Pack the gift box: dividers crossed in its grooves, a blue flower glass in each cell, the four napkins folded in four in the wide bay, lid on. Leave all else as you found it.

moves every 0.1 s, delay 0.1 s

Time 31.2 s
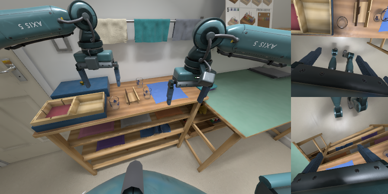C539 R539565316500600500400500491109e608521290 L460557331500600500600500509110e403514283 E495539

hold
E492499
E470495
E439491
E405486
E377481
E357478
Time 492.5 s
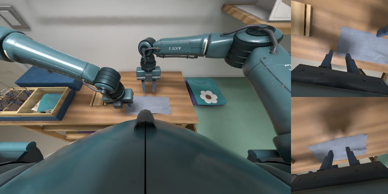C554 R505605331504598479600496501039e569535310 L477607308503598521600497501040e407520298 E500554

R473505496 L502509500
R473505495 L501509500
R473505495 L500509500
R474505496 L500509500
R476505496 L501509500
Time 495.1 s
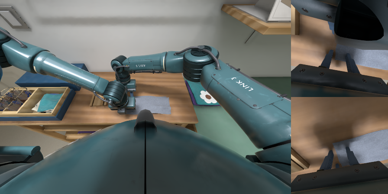C554 R477620326504598480600496500039e541547308 L478620309503598521600497501040e411529302 E500554

R501503499
L500502500500500499500
R501503499499500499496 L500502501501500499496
R502503499 L501503501
R503503499500500499495 L502503501500500499492
R504504499 L504502501
R504504500500500499495 L504502500500500499495
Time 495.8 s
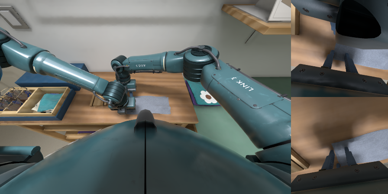C554 R477620325504598480600496500031e542546308 L478620309504598521600496501033e411529302 E500554

R505503500499500498500 L504502500
R504503500499500498496 L503503500500500498495
R504504500 L503503500
R504504500500500498495 L503503500500501498495
R505504500 L504503500
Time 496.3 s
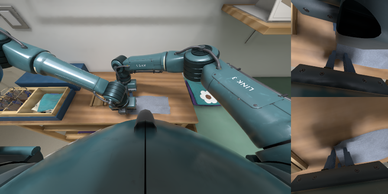C554 R478620326506598480600494500024e542546308 L479620309505598522600494501024e411530302 E500554

R505504500500499498494 L505502500499500498494
R506504500 L506502500499500497500
R506504500500500497495 L504502500500500497495
R505504500500500496500 L503502500500500497500
R505503500499500497496 L504503500500500497497
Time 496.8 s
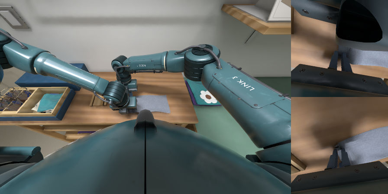C554 R480620325508598480600492501012e542546308 L480620309508597521600492501012e410530302 E500554

R506504500499500497500 L505502500
R505503501500500498496 L505502501500500498497
R505504501 L504502501
R505504501
R502503500500500500495
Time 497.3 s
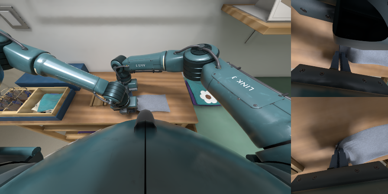C554 R481620325511597480599489501003e541546308 L482620309511597522599489501007e410531302 E500554

L501503500
hold
L500502500
hold
L500503500
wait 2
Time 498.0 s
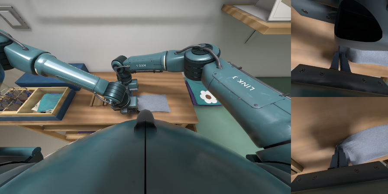C554 R481620325511597480599489501002e542546309 L483620309511597522599488501007e410531302 E500554

hold
R501504500
hold
hold
R501503501
hold
hold
R501504500
hold
hold
R501503500
hold
hold
hold
R501504500
hold
hold
R501503500
hold
hold
R501504500
hold
hold
R501503500
hold
hold
R501504500
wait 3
R501503501
hold
R501504500
hold
hold
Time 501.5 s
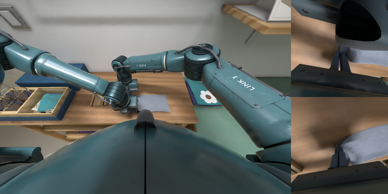C554 R482620325511597480599489501002e542546309 L483620309511597522599488501007e410531302 E500554

hold
R501503500
hold
hold
hold
hold
R501504500
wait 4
R501503500
hold
hold
R501501501499500503500 L500501500499500504500
R501498501499500506500 L500498500499500507500
R502494500499500507500 L501495500499500508500
R502491500500500507500 L501492500499500508500
R502490500 L502491500499500505495
